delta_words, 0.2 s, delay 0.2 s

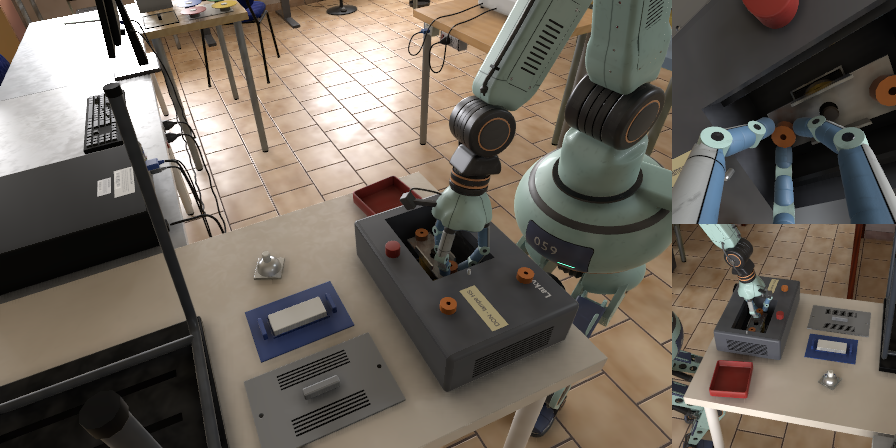R 151 587 556, -13 98 -16, 60 21 77, 23, tips 0 -19 147, 17 10 147, -17 10 147. Base. Camera 664, -6 65 76, 100 9 0

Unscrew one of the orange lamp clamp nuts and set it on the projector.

R down 2 near 1 cw 4 close 18t500508496i490495495m511494495
